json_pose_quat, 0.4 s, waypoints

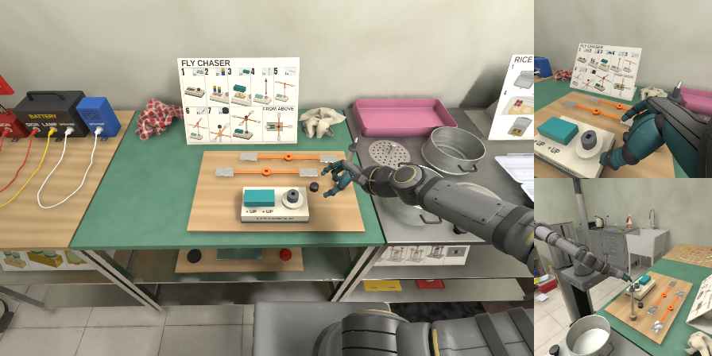R 445 9 161, 2 65 -76, 100 -3 1, 39, tips 13 4 105, 13 75 106, 6 37 62. Base. Head 1 50. Camera 16 159 698, 64 1 -77, 1 -100 0
{"arm": {"position": [0.445, 0.009, 0.161], "rotation": [0.240, -0.672, -0.654, -0.252], "gripper": 0.039, "thumb": [0.013, 0.004, 0.105], "index": [0.013, 0.075, 0.106], "middle": [0.006, 0.037, 0.062]}, "base": [0.000, 0.000, 0.000], "head": [0.010, 0.880]}

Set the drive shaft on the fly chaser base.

{"arm": {"position": [0.477, -0.099, 0.158], "rotation": [0.265, -0.668, -0.635, -0.283]}, "head": [0.009, 0.880]}
